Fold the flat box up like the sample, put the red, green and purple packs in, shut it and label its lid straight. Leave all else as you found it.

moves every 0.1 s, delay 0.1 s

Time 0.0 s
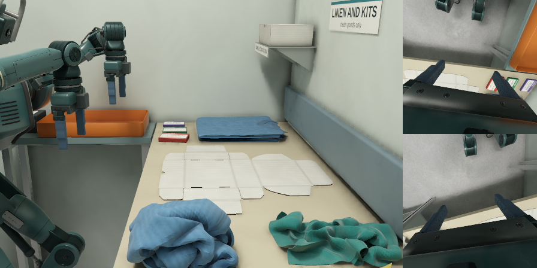C517 R418574486500600500507501600110e380531423 L431563568500600499506501600110e402519637

hold
R500498500 L500498500
R500494500e500494500 L500494500e500494500
R500487500e500487500 L500487500e500487500
R500481500e500481500 L500481500e500481500
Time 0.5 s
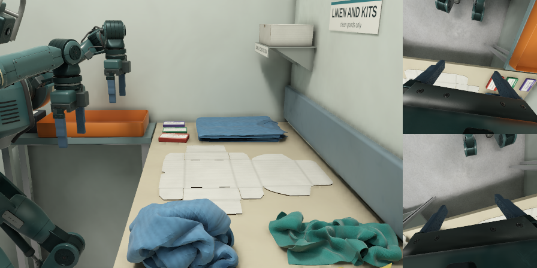C517 R418572486500600500507500600110e380530423 L431561568499600499506501600110e402518637

R500477500e500478500 L500476500e500478500
R500473500e500476501 L500473500e500476499
R500476500e500477500 L500476500e500477499
R500477500e500478500 L500478500e500478500
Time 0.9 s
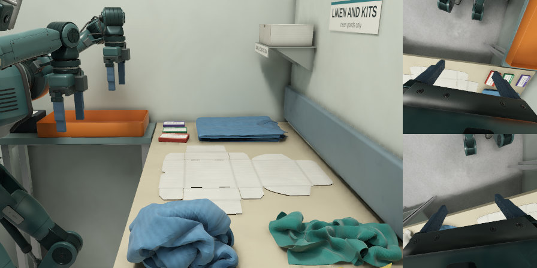C517 R418561486500600499507501600110e380521423 L431551568500600499506501600110e402509636

R500478500e500478500 L500478500e500478500
R500478500e500478500 L500478500e500478500
R500479500e500478500 L500478500e500478500
R500479500e500479500 L500479500e500478500
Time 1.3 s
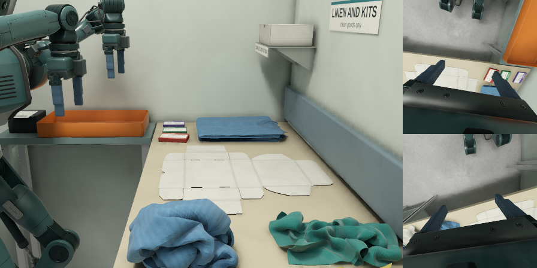C517 R418552486500600499507501600110e380512423 L431541568500600499506501600110e402500636

R500479500e500479500 L500479500e500479500
R500480500e500479500 L500480500e500479500
R500479500e500479500 L500480500e500479500
R500480500e500479500 L500480500e500479500
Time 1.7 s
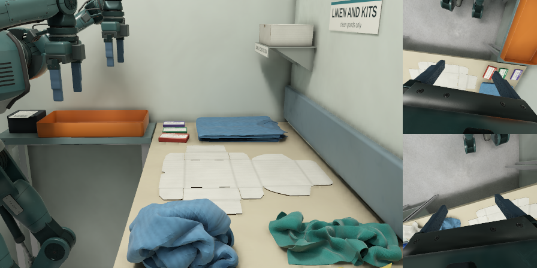C517 R418543486500600499507501600110e380502423 L431532568500600499506501600110e402491636

R500479500e500479500 L500479500e500479500
R500479500e500479500 L500479500e500479500
R500483500e500481499 L500483500e501481501
R500489500e500485499 L500489500e501485501
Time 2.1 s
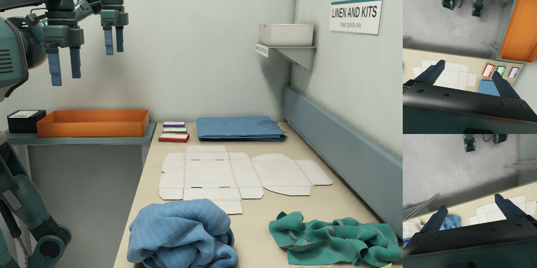C517 R418534486500600499507501600110e380494423 L431524568500600499506501600110e402482636

L500495500
R500499500 L500499500
hold
hold
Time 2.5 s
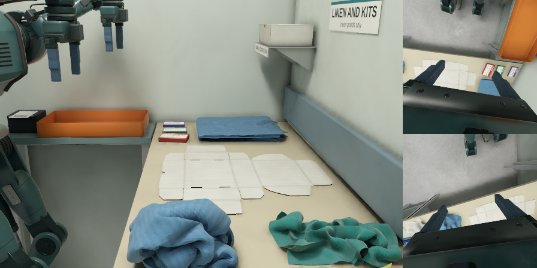C517 R418533486500600500507501600110e380490423 L431522568499600500506501600110e402478637

hold
hold
B506498502
B518494505
B531489508
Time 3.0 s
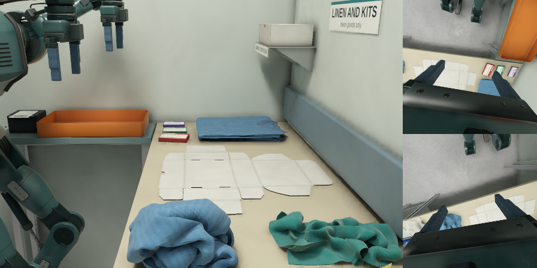C517 R418532486500600499507501600110e381490423 L431522568500600499505501600110e403478636

B542485510
B552482513
B558480515
B560479515
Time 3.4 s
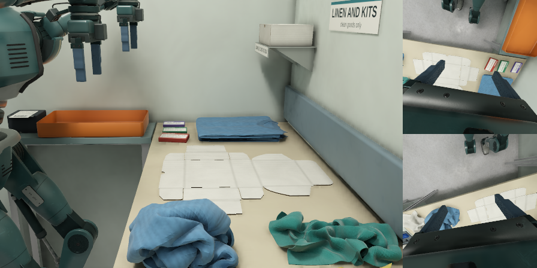C517 R436532482500600499504501600110e400490418 L446522564500600499503501600110e416478632

B560479515
B558480515
B552482514
B543485511
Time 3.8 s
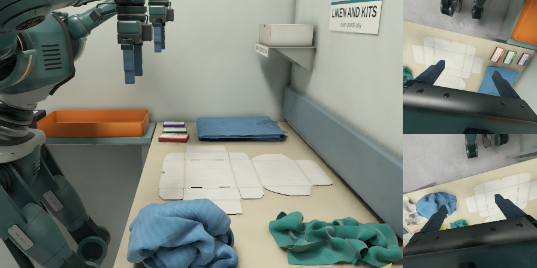C517 R464532477500600500499500600110e431490411 L470522559500600499498501600110e437478625

B532489508
B520493505
hold
hold
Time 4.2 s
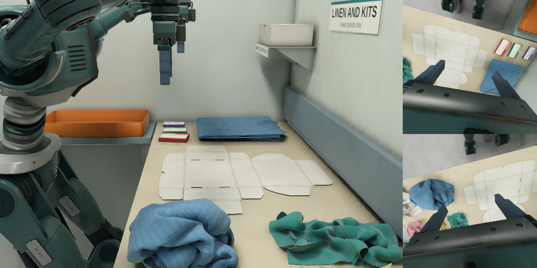C517 R480533474499600500497500600110e449490408 L485522557499600499495500600110e449478622

B500500500
hold
L501503497498499501500
L498505493496497503500
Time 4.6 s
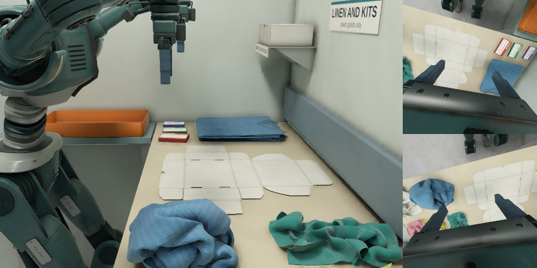C517 R480532474500600499497501600110e449490407 L484522557500600499495501600110e449478622

L494506489493495505500
L494509484490493507500e501505503
L493511480487490509500e501507504
L491510476485487511500e502510505
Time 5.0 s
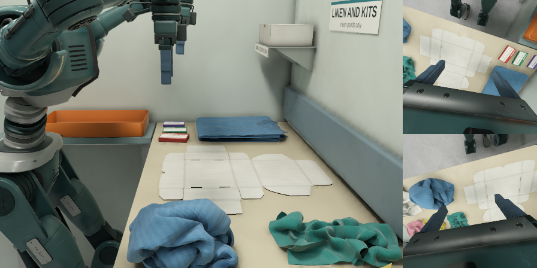C517 R480532474500600499497501600110e449490407 L483525552493599490488510599110e450480623

L489509472483484514500e503513506
L490508468481482516500e502514507
L491505465479478520500e502516507
L493500464479474524500e502517507
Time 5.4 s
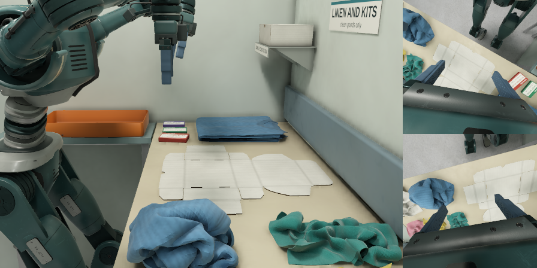C517 R480532474500600499497501600110e449490407 L479529541480591464464528589110e451485625

L498496465479471527500e502519508
L504493467479469531500e501520509
L512491470479466535500e500521509
L521491474480463540500e499522509
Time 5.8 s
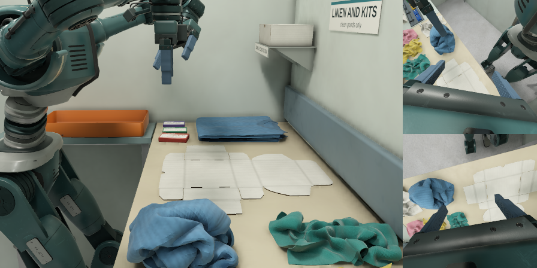C517 R480532474500600499497501600110e449490407 L478527526473565429421528555110e452492628

L531494482481461543500e498525510
L541499491482459547500e497526510
L549509500483458550500e495524511
L554521511484457552500e494523510
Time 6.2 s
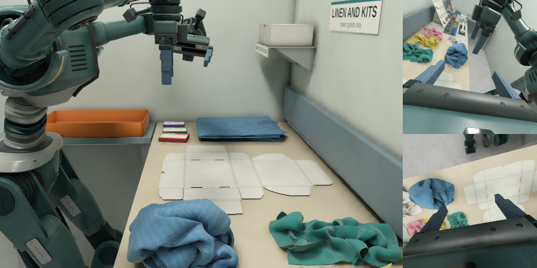C517 R480532474500600500497500600110e449490407 L491525518493528404403477501110e452502632

L555534521485457552500e494522508
L554546530487456552500e493522509
L550553536490457547500
L545554540494459540500
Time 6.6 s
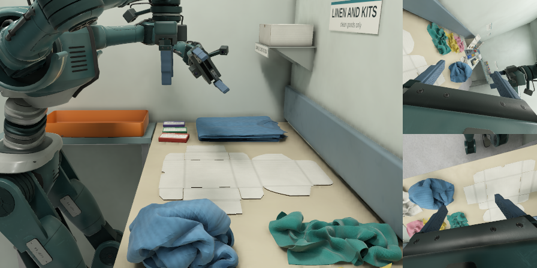C517 R480532474500600499497500600110e449490407 L513539526537519409459415466110e449511635

L539553541500462533500e502511498
L532547539505466527500e505510495
L523544537509470524500e508507492
L515540537510473523500e509503491
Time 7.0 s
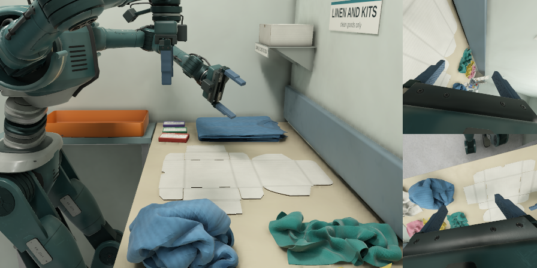C517 R480532474500600499497501600110e449490407 L529561543566543439526410465110e450516634

L504538536511476524500e507503493
L494535536510478525500e506502494
L486531535509480526500e504501496
L480526534508481526500e502502498
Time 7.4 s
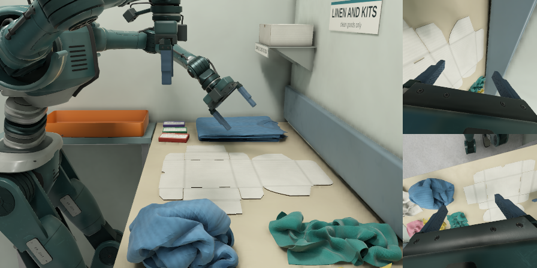C517 R480532474500600499497501600110e449490407 L532577558562573471566432470110e453518631

L476520531507483525500e501504498
L473516528505484523500e499502501
L471512525504486522500e499501501
L472508521504488520500e498502502
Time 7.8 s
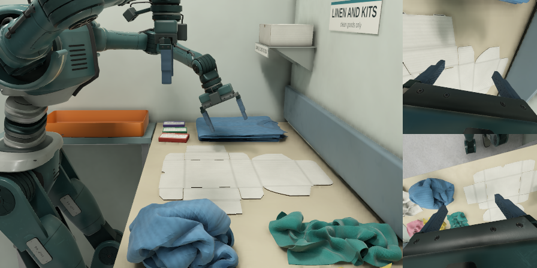C517 R480532474500600499497501600110e449490407 L522586571536593491592463486110e453519631

L475503516503491518500e499500501
L477502513502493515500e499501501
L481500510502494513500e499501501
L485499507501495510500e500500500
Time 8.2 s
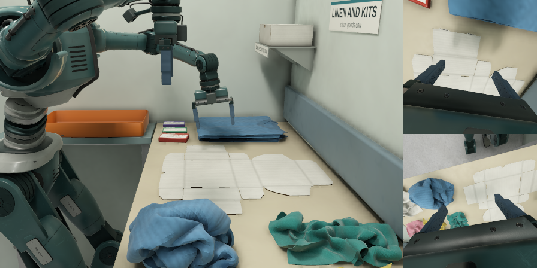C517 R480532474500600499497501600110e449490407 L511588579511599498599489498110e452519632

L489500504501497507500e500500500
L494499503501499504500e500500500
Le500501500
hold
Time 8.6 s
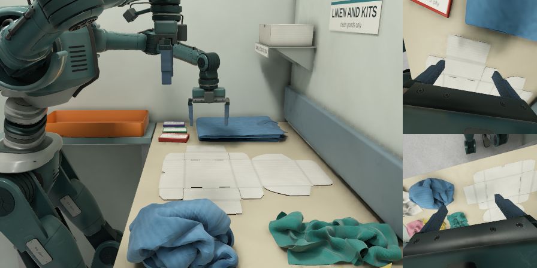C517 R480532474500600499497501600110e449490407 L506588581500600500600500503110e452520632

hold
hold
R513520514500500500484
R527539528
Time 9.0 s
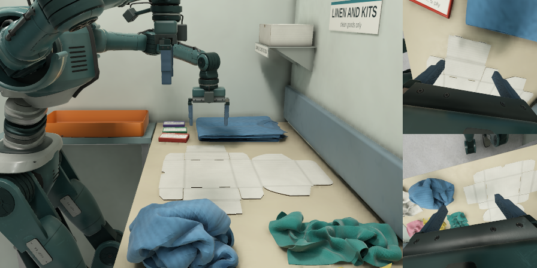C517 R480533475500600500497500600110e449490407 L506588581500600500600500503110e452520632

R533549535500500501500e534511530
R531548535e532513532 L500501500
R529547535e530515534
R530547535501500499500
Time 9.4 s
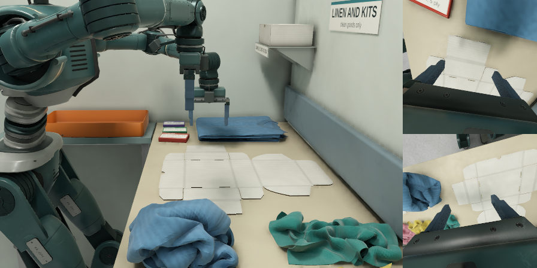C517 R493553489499600499496501600094e462494419 L506588581500600500600500503110e452519632

R531548535
R530548535
R531548535
R530546534
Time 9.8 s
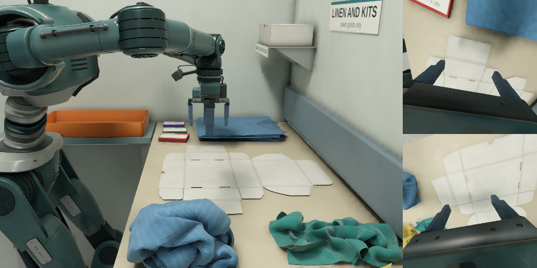C517 R505572503499600500496500600094e473504435 L506588581500600500600500503110e452519632

R525539529
R519529522
R511516513
R505507505
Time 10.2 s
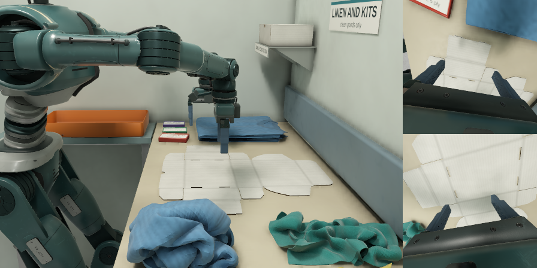C517 R515587514499600500496500600094e478514450 L506588581500600500600500503110e452519632

R502502501
hold
hold
hold
R498518500 L501518501500499500460
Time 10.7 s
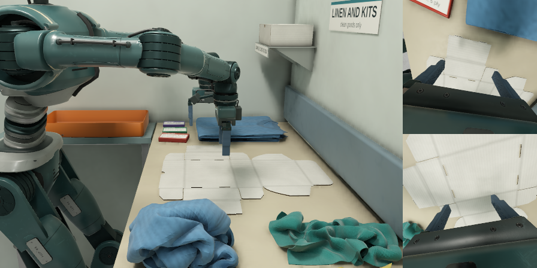C517 R515588515500600500496500600094e478515452 L506588581500600500600500503110e452519632

R495536500 L502536502500499500460
R494545499500500500500 L502544502499500500460
R495541499 L503540502499500500460
R497531500 L501531501500500500460
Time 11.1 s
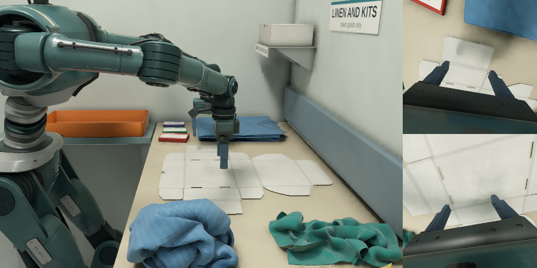C517 R514600514499600500496500600094e478521453 L506600581500600500600500504087e453525630

R499523500 L500523500500500500462
R500517500 L500517500500500499500
R498514500 L499514500
R491508499e500499498 L492508499
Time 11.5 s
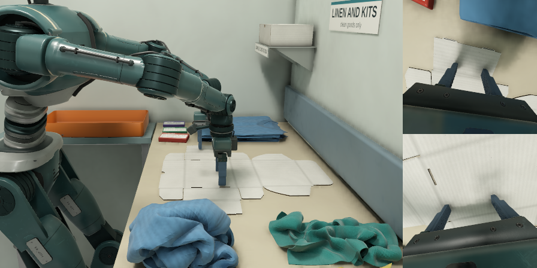C517 R513611514500600500496500600094e477527455 L506611582500600500600500504051e453530628

R482508497 L484507497
R470509495 L473507495
R462509494 L463507495
R459509494 L460507495
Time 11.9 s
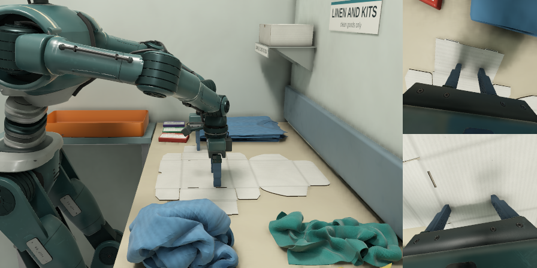C517 R508611514502600499496501600094e477525452 L501611581501600500600499504039e451530631

R462509494 L461507495e488498512
R466509494 L467507496e490500509
R473509495 L476507497e493501506
R483509497 L485507499e495504503
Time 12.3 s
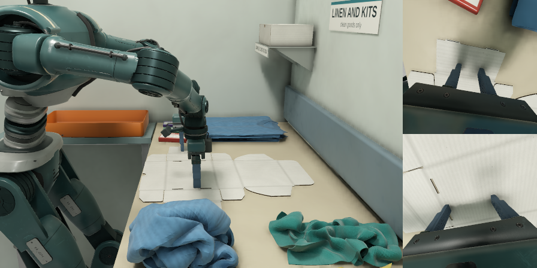C517 R494611512502600500496500600093e476524446 L488611579501600500600499504039e446529636

L491507500e497503502
L494507500
hold
R495509499
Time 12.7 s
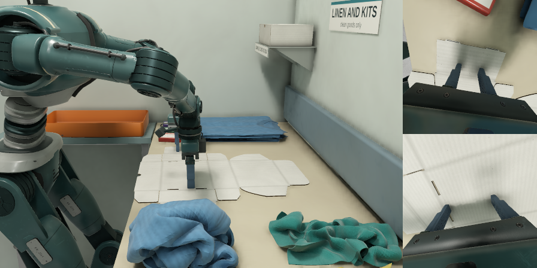C517 R491611511501600500496500600094e476524445 L485611578501600500600499504039e445529637

hold
R494509499
R490509499500503502500 L494507500500502501500
R485509498501504502500 L493507500500503501500
R482509498501505502500 L493507501500504501500
R484509499 L494507501500504501500
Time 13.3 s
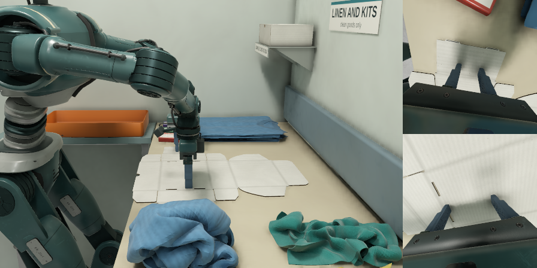C517 R489611511501600500498500600094e476524445 L484611578501600500600499502039e445529637

R487509499501503502500
hold
hold
hold
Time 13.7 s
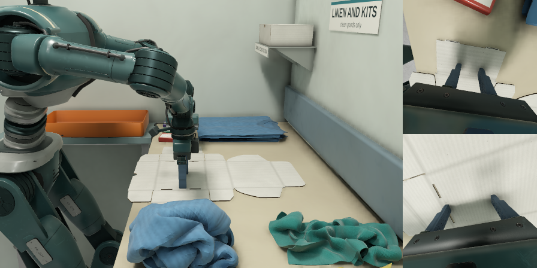C517 R486611511501600500502500600094e476524444 L483611578500600500600500498039e445529637

L492498498500497499540
R494510499 L486490493500494498540
L477488478500494495540
L469492465500497492540
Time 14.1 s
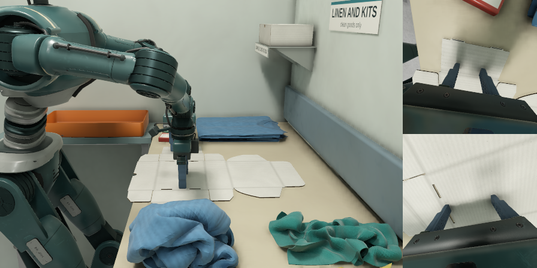C517 R486611511501600500501500600094e476524444 L480610577501600500600499502051e444529638

L463497458500500491540
L462498458500500492540
L465497460500500493532
L469498463500500492500e522519467
